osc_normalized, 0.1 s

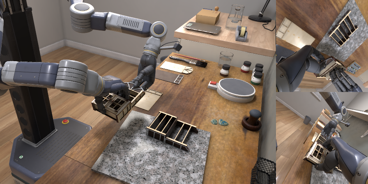R 553 -181 118, 2 25 -97, 8 96 25, 60, tips 15 7 124, 21 82 125, 5 82 125, -13 81 122, -27 81 109. L 585 -59 123, -13 -96 -23, -16 -21 96, 2, tips 15 -37 124, 21 -55 125, 4 -53 125, -13 -50 122, -27 -50 110. Camera 891 -687 548, -36 76 -54, 89 46 5

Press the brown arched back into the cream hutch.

[0.000, 0.000, 0.000, 0.000, 0.000, 0.000, 0.05, 0.000, 0.000, 0.000, 0.000, 0.000, 0.000, 0.000, 0.000, 0.000, 0.000, 0.000, 0.000, 0.000, 0.000, 0.000, 0.005, 0.014, 0.002, 0.000, 0.000, 0.000, 1.00, 0.001, 0.010, 0.007, 0.000, 0.000, 0.000, -0.001, -0.005, 0.007, 0.000, 0.000, 0.000, 0.000, 0.000, 0.000]
